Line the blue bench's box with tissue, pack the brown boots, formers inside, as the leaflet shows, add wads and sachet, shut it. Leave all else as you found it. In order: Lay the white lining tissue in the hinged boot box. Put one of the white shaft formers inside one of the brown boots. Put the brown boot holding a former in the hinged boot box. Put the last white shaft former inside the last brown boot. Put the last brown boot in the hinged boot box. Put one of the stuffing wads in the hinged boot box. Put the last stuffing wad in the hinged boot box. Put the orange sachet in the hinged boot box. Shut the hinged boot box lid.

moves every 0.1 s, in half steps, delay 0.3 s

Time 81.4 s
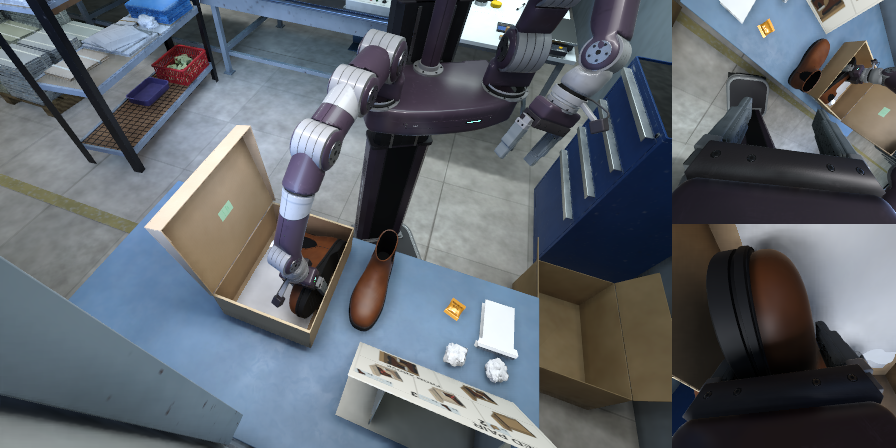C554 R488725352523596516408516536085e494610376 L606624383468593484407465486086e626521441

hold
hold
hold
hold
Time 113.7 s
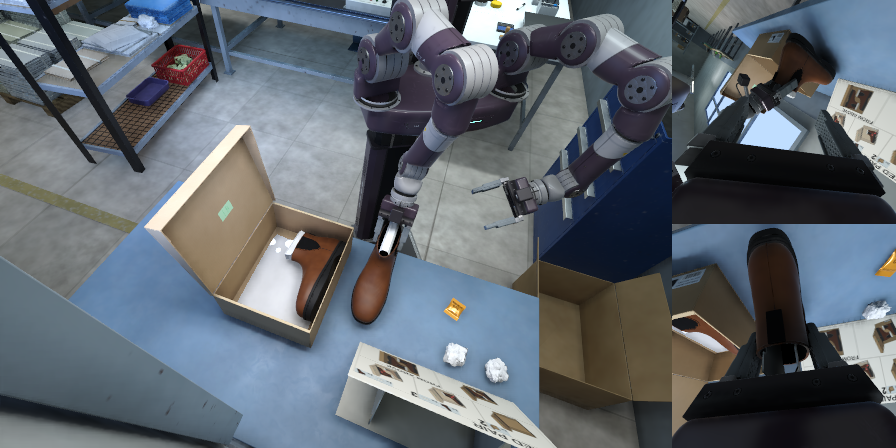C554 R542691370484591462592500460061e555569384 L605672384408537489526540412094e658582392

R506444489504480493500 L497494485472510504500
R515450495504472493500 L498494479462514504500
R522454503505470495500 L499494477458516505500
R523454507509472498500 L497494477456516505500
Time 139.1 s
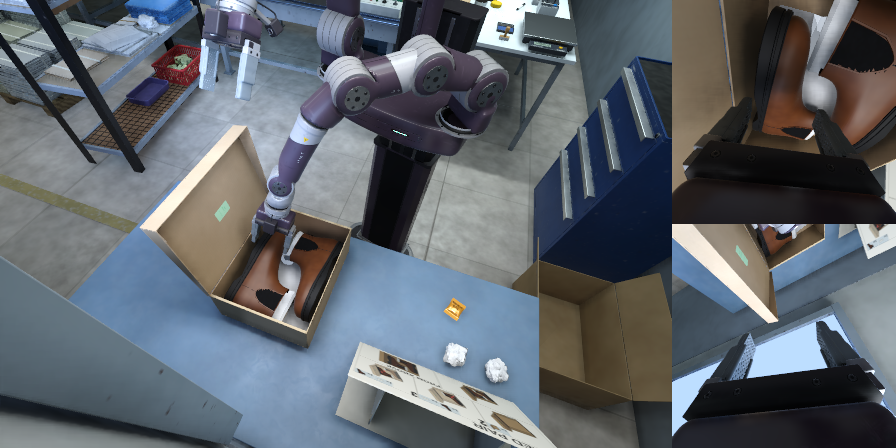C554 R450589385478580444582484446086e503520469 L461698371479596482594515470086e512585394

L605486433510486494500
Re502500500 L607492433505488497500e543472436
L608500436500490498500
L608508436498490500500
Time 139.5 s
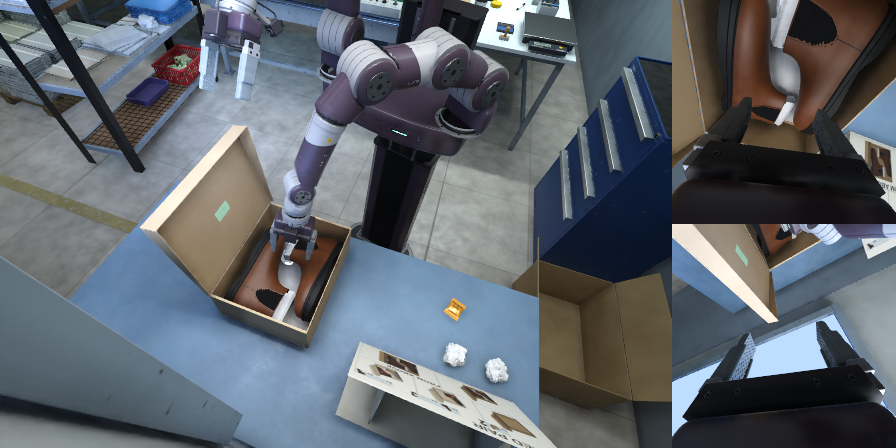C554 R450589384478580444582484446086e503520469 L478692360486598488597511480086e518577384

L608512438496490499500
L608516440494492499500
Re499500496 L608518440494492501500e569516456
Re497500497 L609522440492492500500e583526469
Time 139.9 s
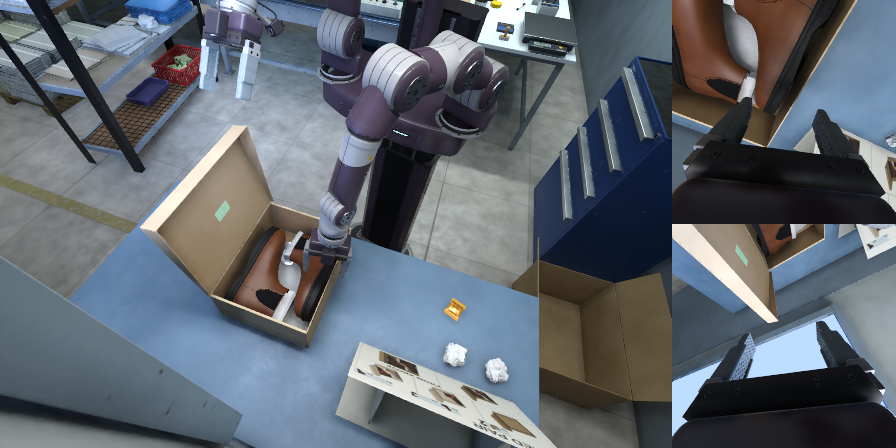C554 R450589384478580444582484446086e503520469 L504693344488598488599511489086e532572368

Re497500497 L609522440492492498500e588530481
Re497500497 L611520441493492496500e589532487
Re497500497 L613518441491492496500e587534495
Re498500498 L615518443488492497500e588534501
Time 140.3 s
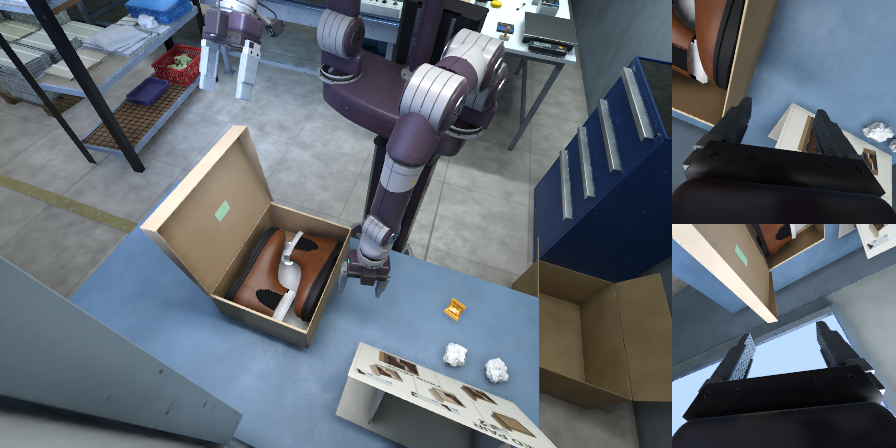C554 R450589384478580444582484446086e503520469 L524697333488598483599511494086e543575361

Re498500498 L614516445486492497500e585536506
Re498500498 L616516446486492497500e581538512
Re498500500 L616514448484492497500e580540518
Re500500498 L617516450481492494500e573542520
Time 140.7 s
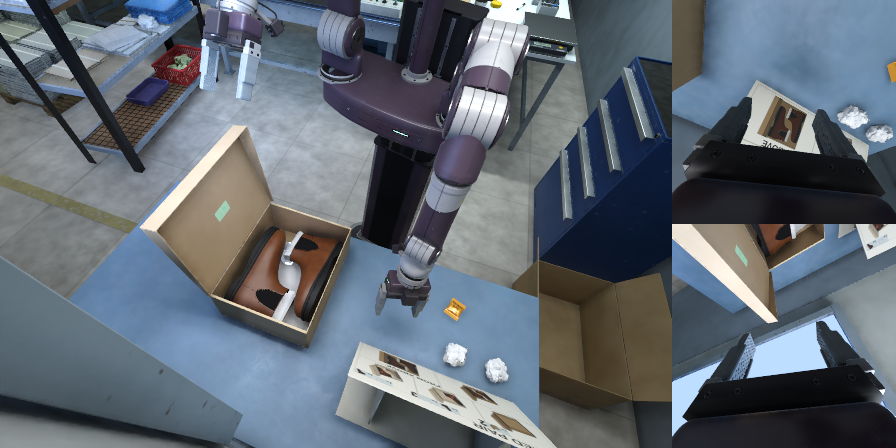C554 R451589384478580444582484446086e503520469 L548702321490597476600510499086e562581358

Re498500500 L617518452479494493500e569548521
Re498500500 L615522452479494493500e567556523
Re498500500 L615528452479494493500e563566522
Re500500498 L614532456477492491500e557572521
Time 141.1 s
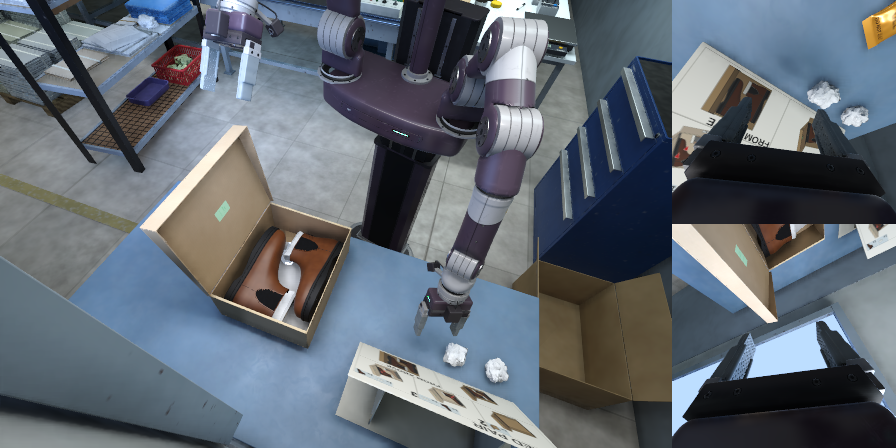C554 R451589384478580444582484446086e503520468 L573706309494593465600508503086e579589359

Re500500498 L607532462478492489500e548572523
Re500500500 L593530469482494490500e538568521
L564520481487496493500
L537510492491496496500
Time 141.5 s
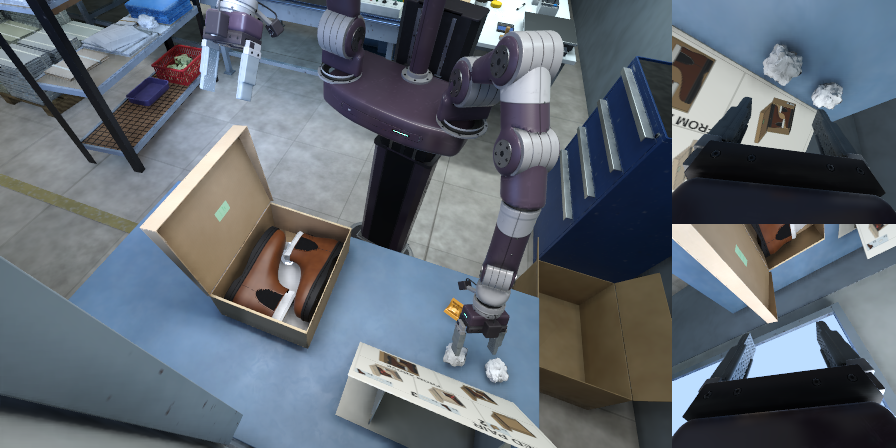C554 R451589384478580444582484446086e503520468 L597712299499587451600505506086e593602361

hold
L504500501
hold
L502498502
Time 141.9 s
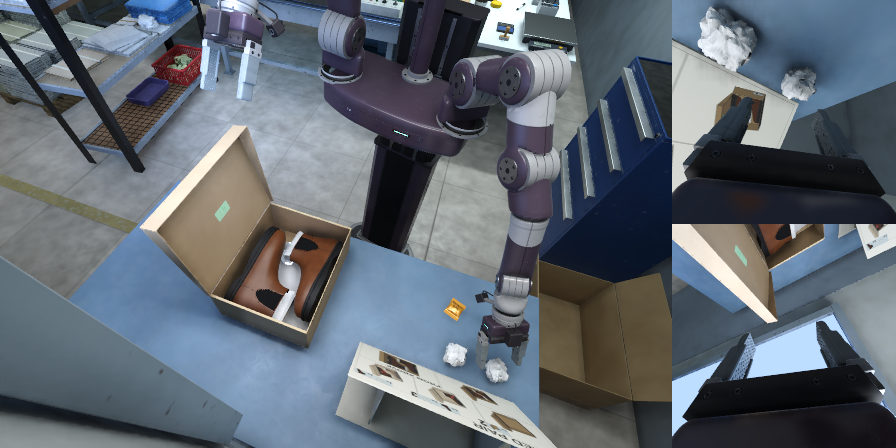C554 R451589384478580444582484446086e503520468 L612718294505582443600501510086e599612364

hold
L501498504
L503502507
L508506510500500498500
L512514511
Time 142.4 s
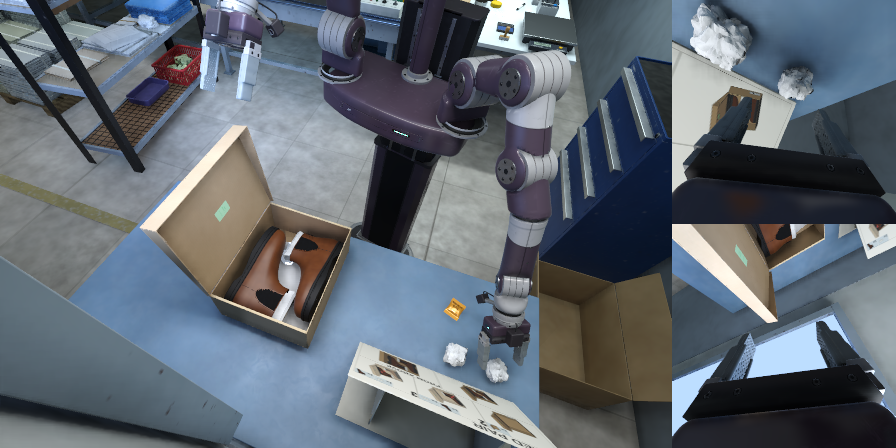C554 R451589384478580444582484446086e503520468 L612718294505582443600500510086e599613364

L511528505
L509540498
L504544491
L501542488
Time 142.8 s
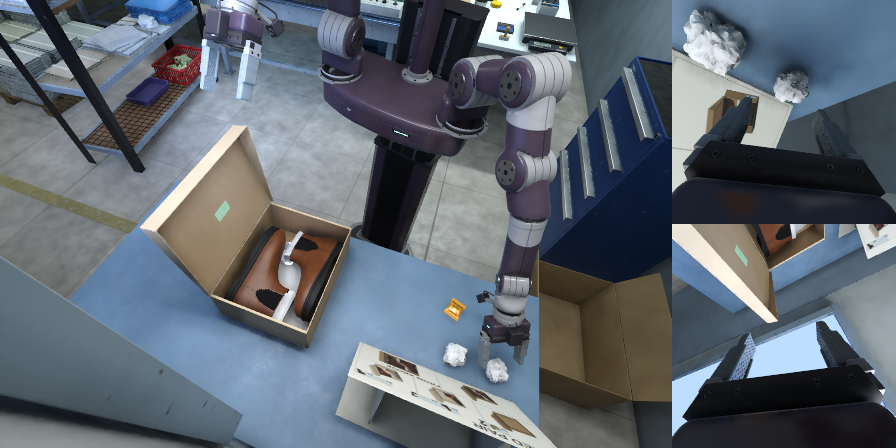C554 R451589384478580444582484446086e503520468 L614721295506582443600500510086e600616364

L500528492
L501514496
hold
hold
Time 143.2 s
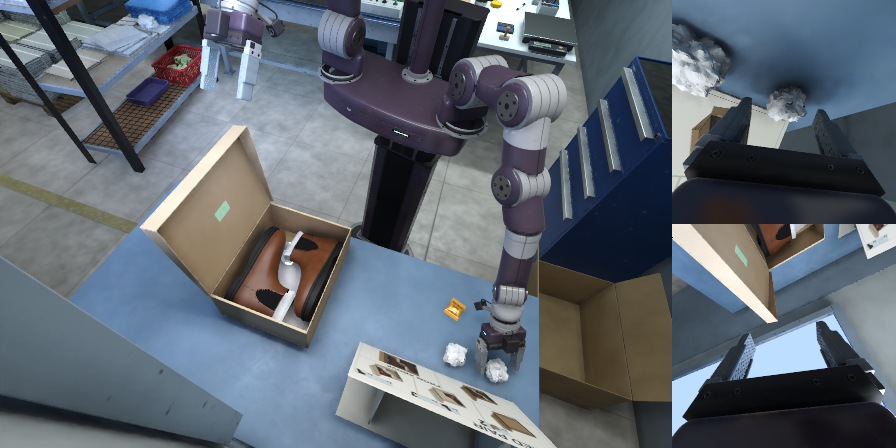C554 R451589384478580444582484446086e503520468 L615731293506582443600500510086e601626362

hold
L500498502500502500460
L500498502500502500460
L500498502500500500460
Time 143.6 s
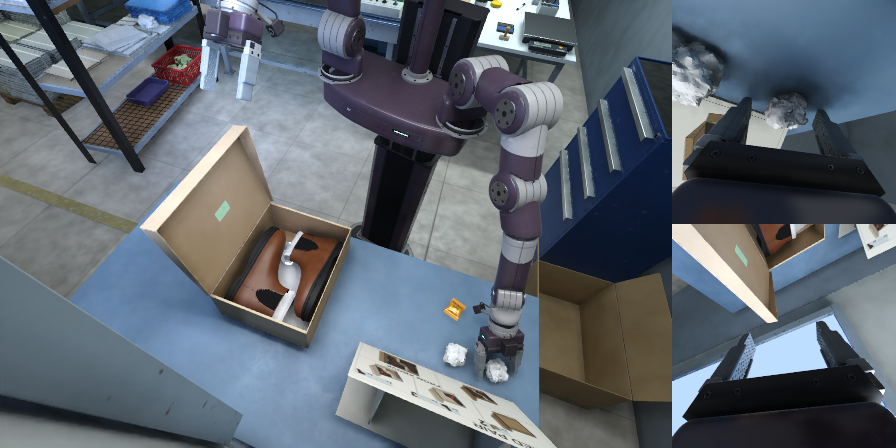C554 R451589384478580444582484446086e503520468 L615732292506582443600500510086e601626362

L499498504500500500478
hold
hold
L500498502
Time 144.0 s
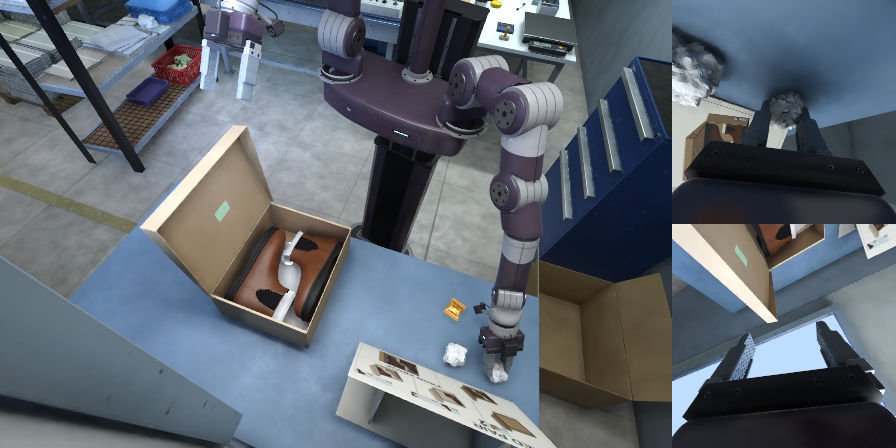C554 R451589384478580444582484446086e503520468 L615732292506582443600500509036e601626362

L500498502500500500497
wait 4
L497498503
hold
hold
L499498504
hold
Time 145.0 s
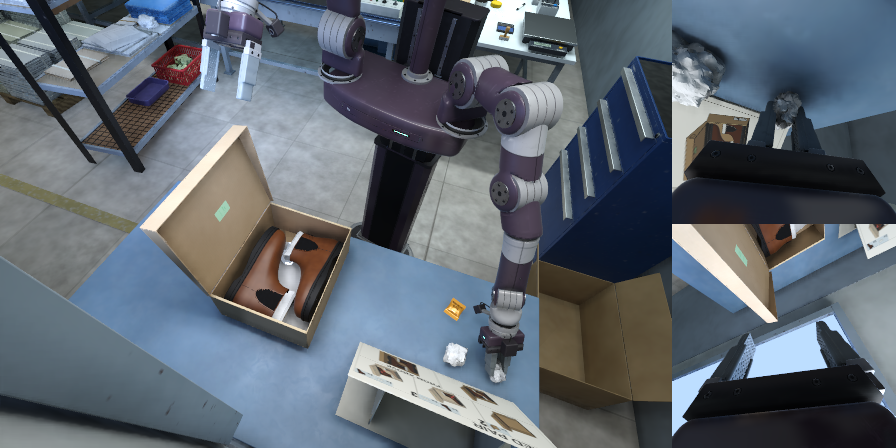C554 R451589384478580444582484446086e503520468 L615732292506582443600499509025e601626362

hold
L500490502
L500480502
L496456501
L487436505502502500500
L463428510506510499500
